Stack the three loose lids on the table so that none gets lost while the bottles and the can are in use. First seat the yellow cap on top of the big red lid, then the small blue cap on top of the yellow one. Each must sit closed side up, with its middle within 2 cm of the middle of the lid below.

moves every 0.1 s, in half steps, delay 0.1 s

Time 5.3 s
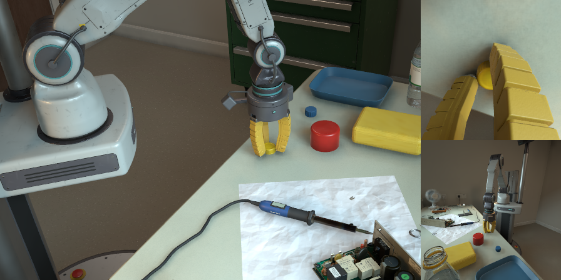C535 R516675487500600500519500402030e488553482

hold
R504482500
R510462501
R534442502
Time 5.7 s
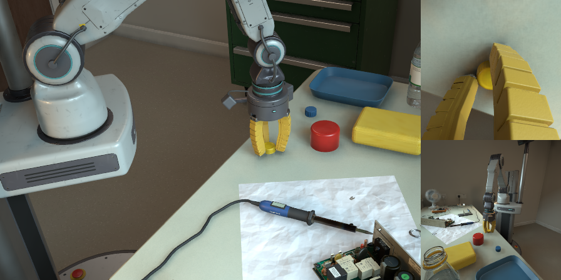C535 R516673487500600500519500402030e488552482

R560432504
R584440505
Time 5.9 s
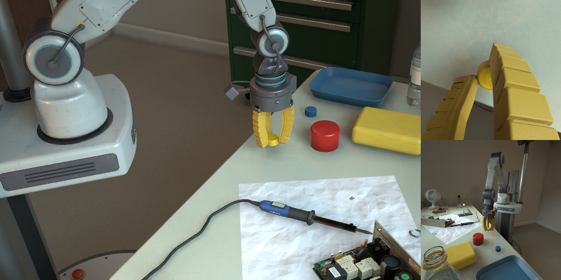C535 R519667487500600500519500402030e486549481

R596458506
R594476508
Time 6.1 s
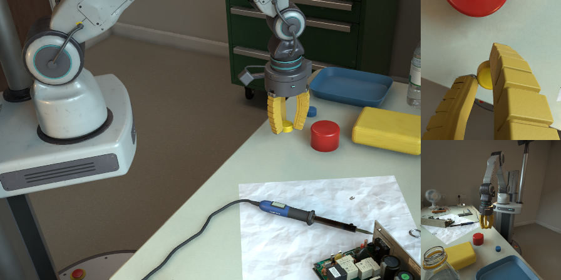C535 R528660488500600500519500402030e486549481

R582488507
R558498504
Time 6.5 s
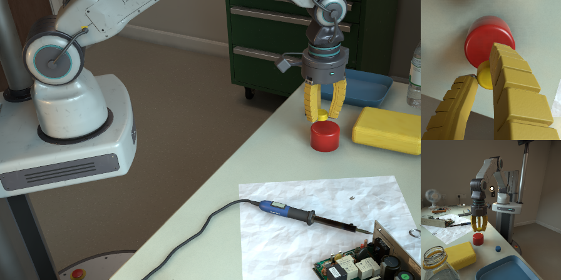C535 R546657489499600500519500402030e492559481

hold
hold
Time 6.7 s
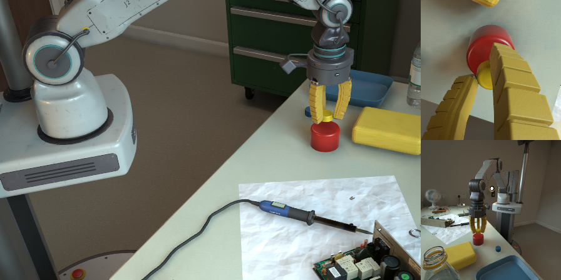C535 R548657489499600500519500402030e493560481

R500500500
hold
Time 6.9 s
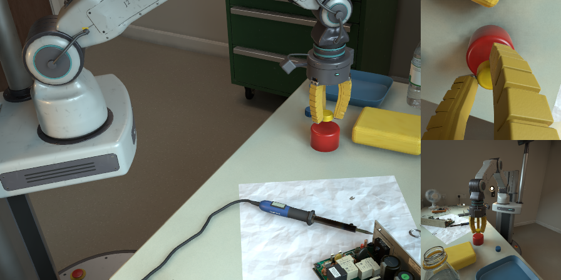C535 R547657489500600500519500402030e492560481

hold
R498506498
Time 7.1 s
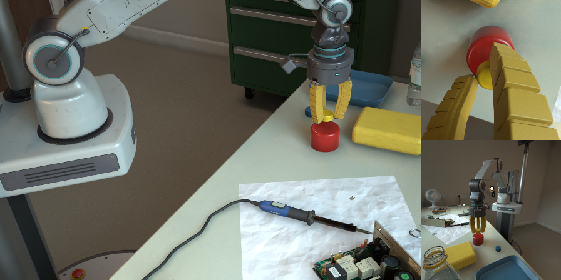C535 R548657489500600500519500402030e492560481

R500514498
R500520498
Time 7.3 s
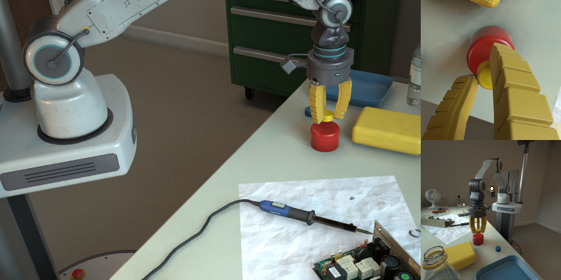C535 R548658489500600500519500402030e493560481

R500520500
R500518500
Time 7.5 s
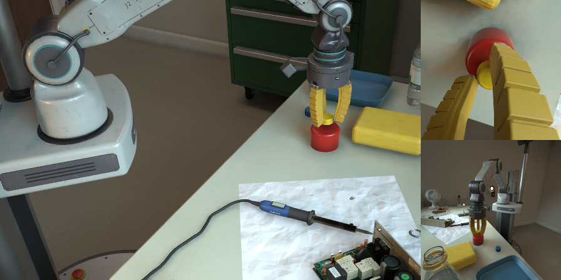C535 R548660489500600500519500402030e493562481

R500514500
R498508498
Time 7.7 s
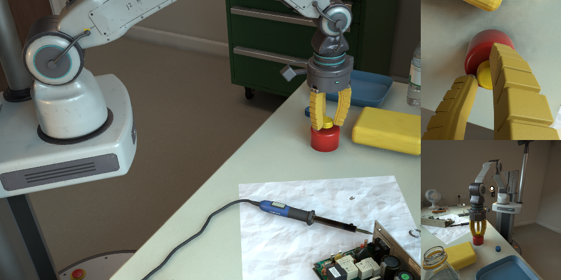C535 R548662489500600500519500402030e494563481

R498504498500500500513
hold
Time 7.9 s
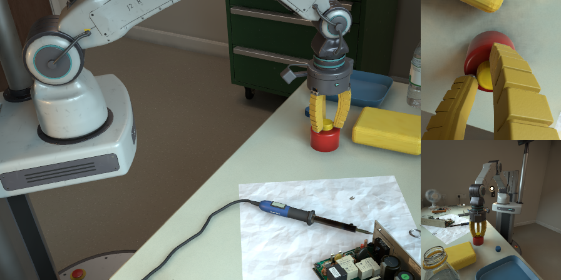C535 R548663489500600500519500402030e494564481

hold
hold
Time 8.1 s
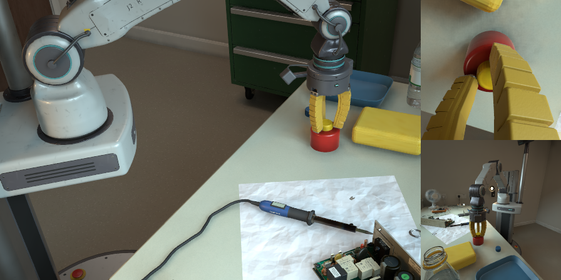C535 R548663489500600500519500402032e494564481

hold
hold
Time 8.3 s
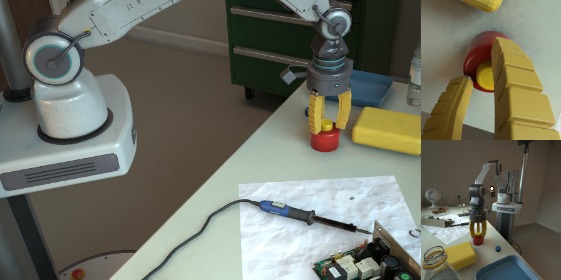C535 R548664489500600500519500402042e494564481

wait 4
R500498500
hold
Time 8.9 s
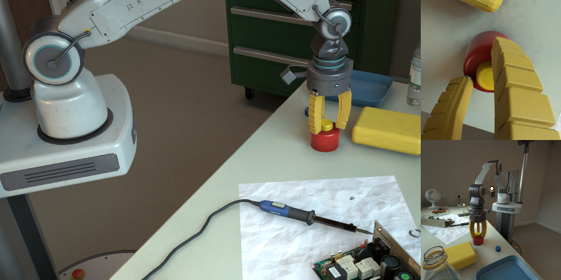C535 R548664489500600500519500402042e494564481

hold
hold
R498484502500500498506
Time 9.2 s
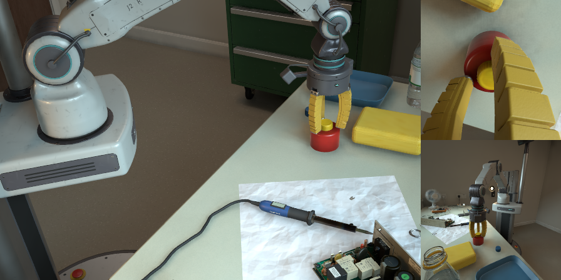C535 R548663490500600500519500402042e494564481

R497466506500500500513
R497448526500500500500
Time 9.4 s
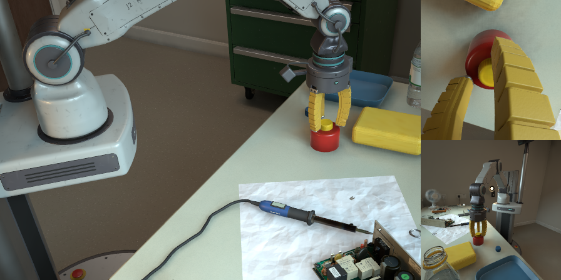C535 R547661490500600500519500402042e494563481

R497438548
R492450572
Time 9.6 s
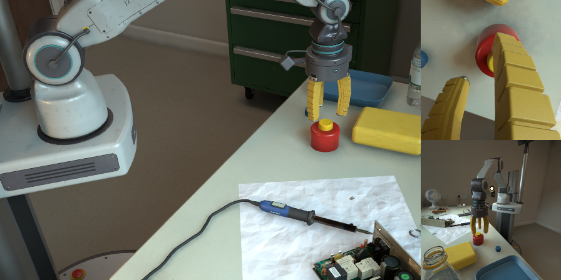C535 R547655494500600500519500402054e492560482

R490472589
R492502596
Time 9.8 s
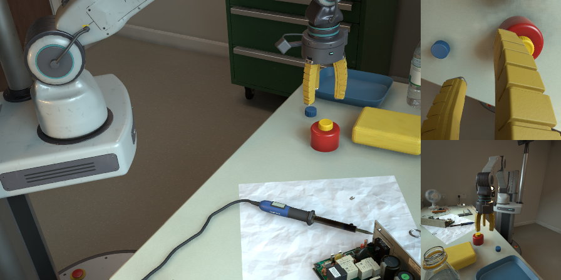C535 R546650503500600500519500402057e490557486

R493530588
R495550564
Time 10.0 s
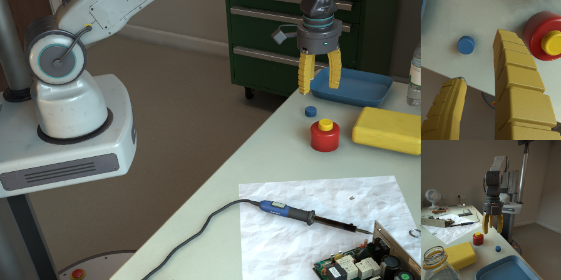C535 R545651513500600500519500402057e489559493

R496556540
R498546518
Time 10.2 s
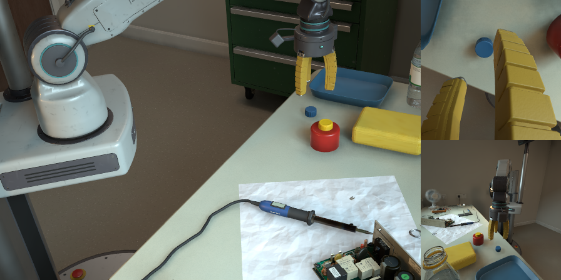C535 R545657520500600500519500402057e490564497

R499528506
R500512498
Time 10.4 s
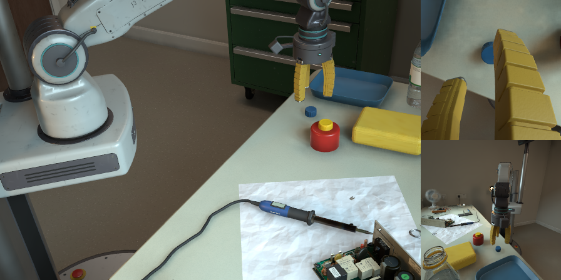C535 R545662522500600500519500402057e491568499

hold
hold
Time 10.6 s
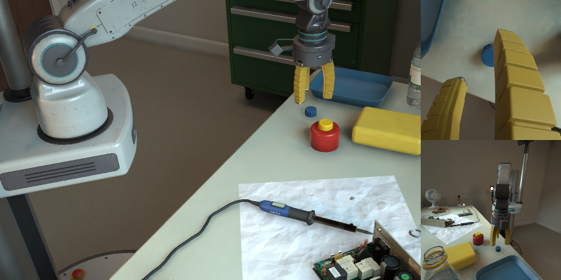C535 R545663522500600500519500402057e491569500

R500498498
R500500498
R500510498
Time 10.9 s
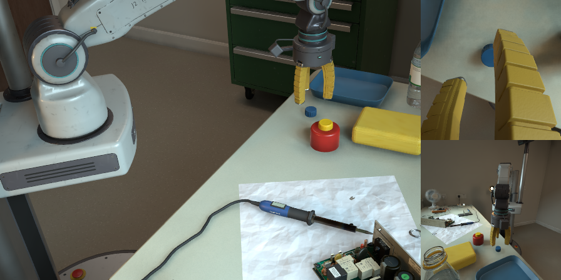C535 R545663521500600500519500402057e491569499

R500520498
R500530498
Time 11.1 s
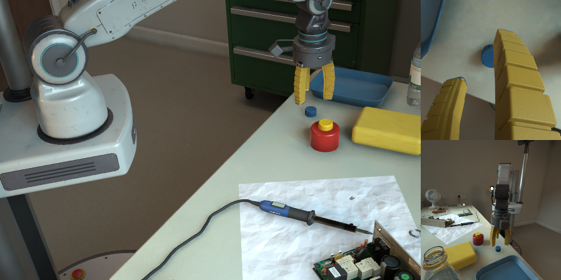C535 R545664521500600500519500402057e491570500

R500538498500500500490
R500536498
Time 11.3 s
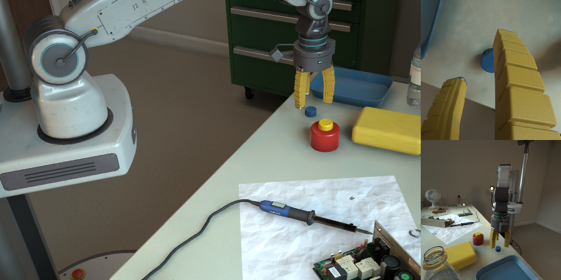C535 R545667521500600500519500402057e492572500

R500526498500500500482
R498516498
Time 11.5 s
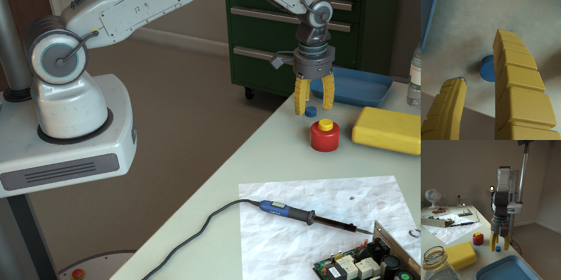C535 R545672521500600500519500402056e493575500

R498510498
hold
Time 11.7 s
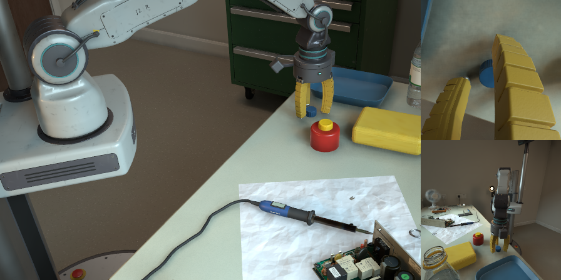C535 R545674521500600500519500402043e493576500

hold
R500498500500500500480
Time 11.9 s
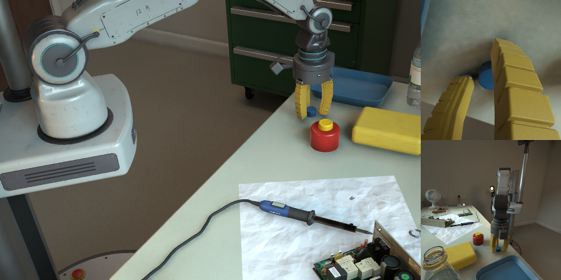C535 R545674521500600500519500402040e493577500

hold
hold
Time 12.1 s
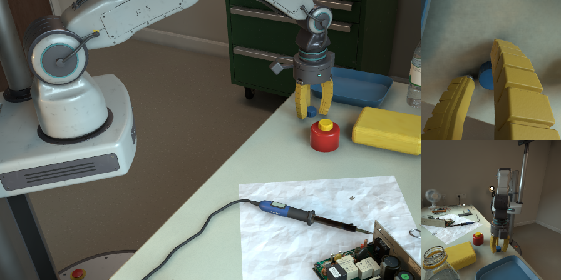C535 R545674521500600500519500402036e493577500

hold
R500500498
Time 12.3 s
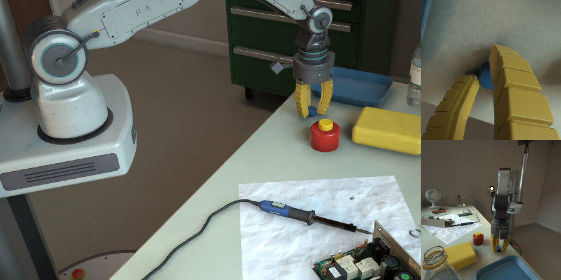C535 R545674521500600500519500402027e493577500

hold
hold
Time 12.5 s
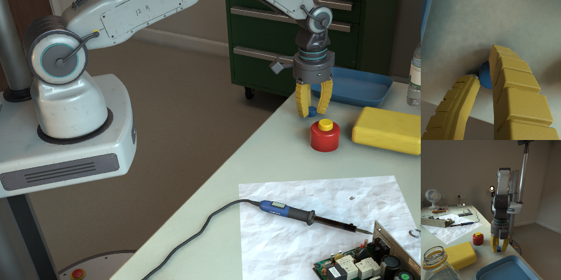C535 R545674521500600500519500402026e493577500

hold
R500500498500500500505
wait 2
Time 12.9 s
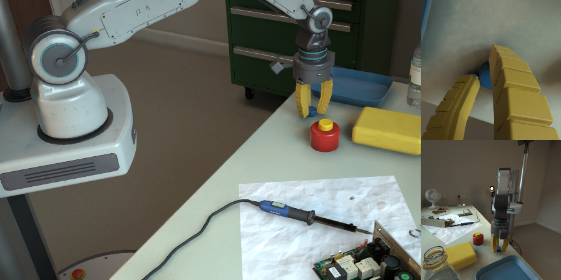C535 R545674521500600500519500402026e493577500

hold
hold
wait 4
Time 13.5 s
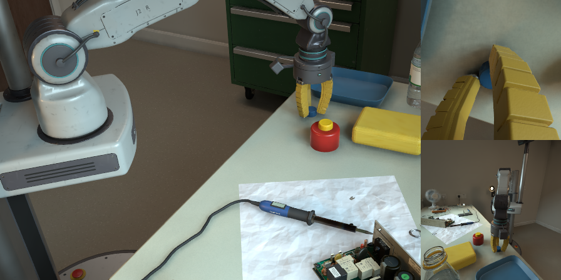C535 R545674521500600500519500402026e493577500

hold
hold
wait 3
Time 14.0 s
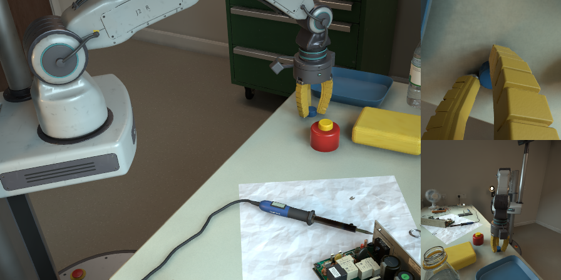C535 R545674521500600500519500402026e493577500

hold
hold
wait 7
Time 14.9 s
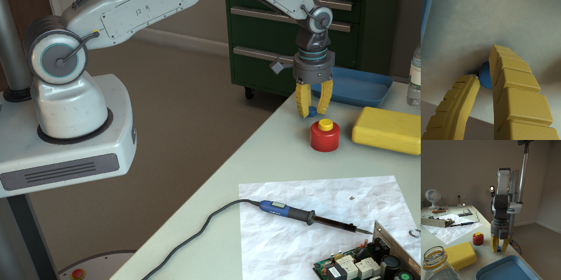C535 R545674521500600500519500402026e493577500

hold
hold
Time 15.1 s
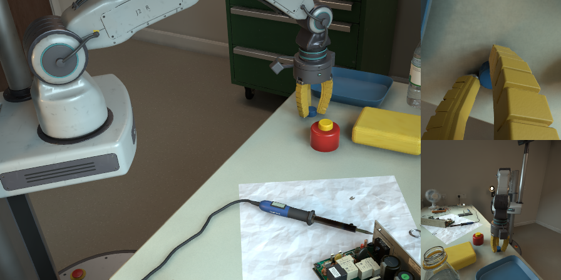C535 R545674521500600500519500402026e493577500

hold
hold
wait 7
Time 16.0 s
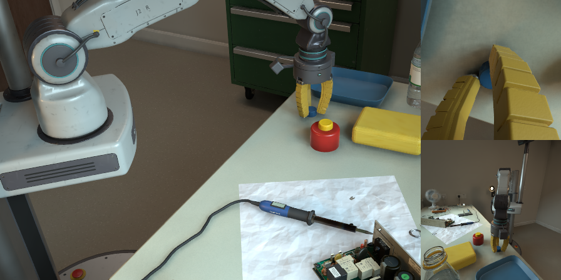C535 R545674521500600500519500402026e493577500

hold
hold
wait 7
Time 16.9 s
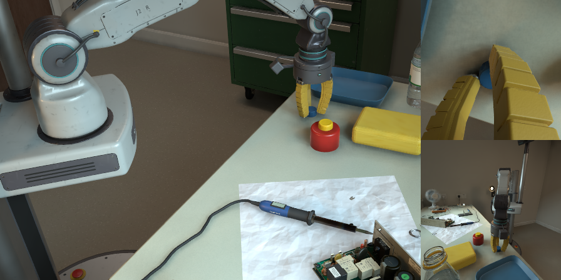C535 R545674521500600500519500402026e493577500

hold
R498488496
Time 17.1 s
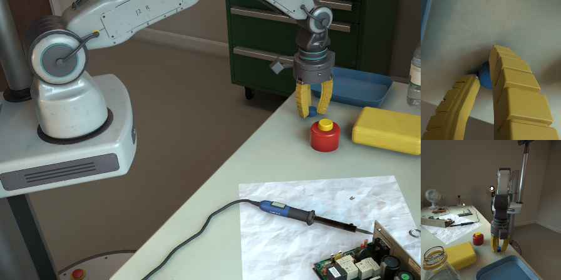C535 R545674521500600500519500402026e493577500

R499472494
R502448482
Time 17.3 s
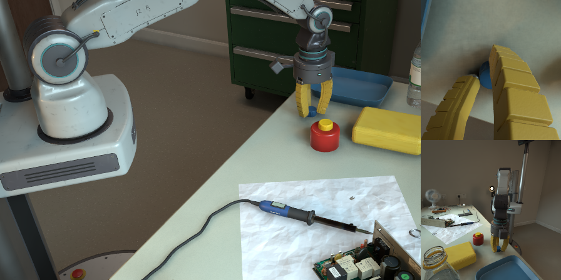C535 R545673521500600500519500402026e493576500

R502432464
R504430444
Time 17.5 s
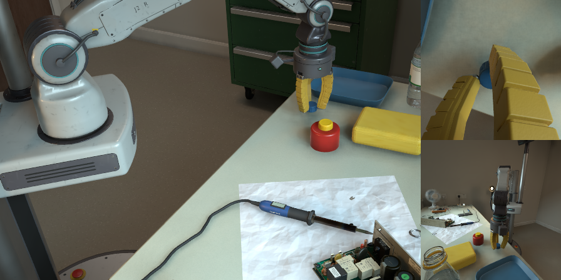C535 R545668520500600500519500402026e492572499

R506440426500500500500
R507454416
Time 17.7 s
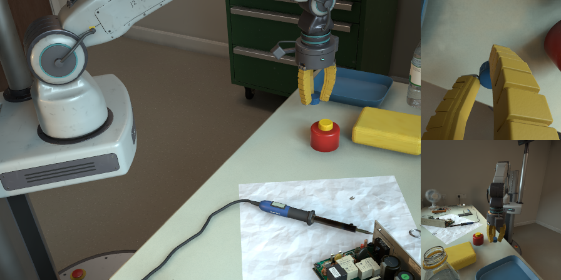C535 R545660514500600500519500402026e491565495

R507468414
R506482422
